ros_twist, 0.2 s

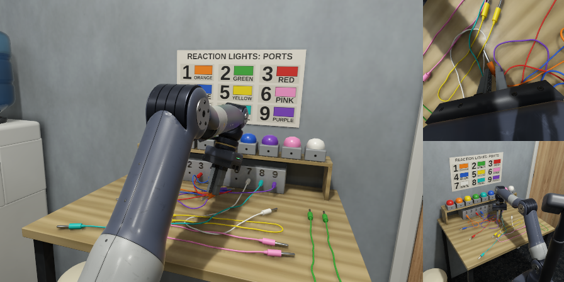R 555 -15 880, -30 16 -94, 48 88 0, 12. Base. Camera -175 -219 1175, 94 28 -20, 29 -96 3

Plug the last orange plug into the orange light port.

twist: {linear: {x: -0.014, y: 0.032, z: 0.025}, angular: {x: 0.02, y: 0.03, z: -0.23}}
gripper: {position: 0.000}
cmd_vel: {linear: {x: 0.000, y: 0.000}, angular: {z: 0.00}}
